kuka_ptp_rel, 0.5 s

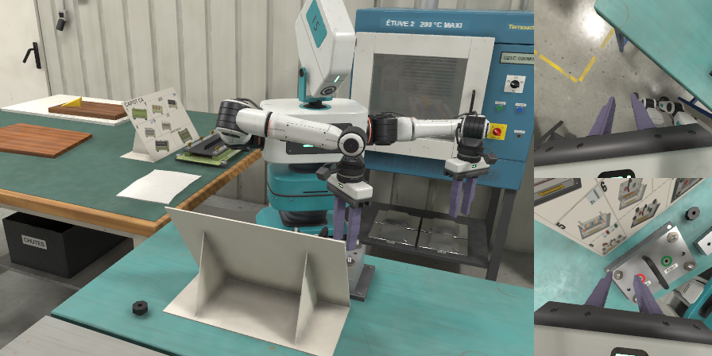R joints 114 9 -106 79 -65 84 -40, 478 -6 1049, 1 0 -100, -96 -27 -1, 49. L joints 104 92 -88 126 -81 103 -128, 310 400 1028, 0 0 -100, 28 -96 0, 36. Torso joints 387. Base. Camera 1473 -348 1622, -92 13 -37, 14 99 1

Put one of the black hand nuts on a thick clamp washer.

R: PTP_REL {A1 6.00, A2 18.54, A3 -1.13, A4 21.36, A5 0.19, A6 0.15, A7 0.68}
L: PTP_REL {A1 0.03, A2 0.00, A3 0.03, A4 -0.07, A5 0.04, A6 0.05, A7 -0.06}
